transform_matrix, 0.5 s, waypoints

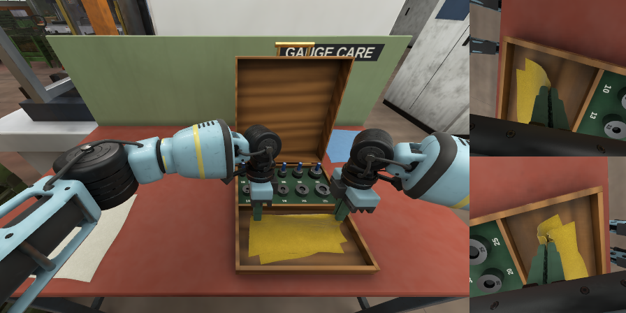R 427 -284 85, -14 0 -99, -99 1 14, 2. L 426 -60 86, -28 -1 -96, 96 1 -28, 3. Base. Head 0 41. Camera 175 0 517, 75 0 -66, 0 -100 0
right matrix: -0.005 -0.989 -0.145 0.427 -1.000 0.006 -0.004 -0.284 0.005 0.145 -0.989 0.085; gripper: 0.002
left matrix: -0.009 0.959 -0.285 0.426 1.000 0.005 -0.013 -0.060 -0.011 -0.285 -0.959 0.086; gripper: 0.003
base: 0.000 0.000 0.000
head: 0.003 0.721

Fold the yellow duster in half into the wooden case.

right matrix: -0.011 -0.966 -0.258 0.386 -1.000 0.012 -0.003 -0.285 0.006 0.258 -0.966 0.137
left matrix: -0.007 0.964 -0.264 0.390 1.000 0.003 -0.014 -0.062 -0.013 -0.264 -0.964 0.139; gripper: 0.006
base: 0.001 -0.001 0.000
head: 0.014 0.723
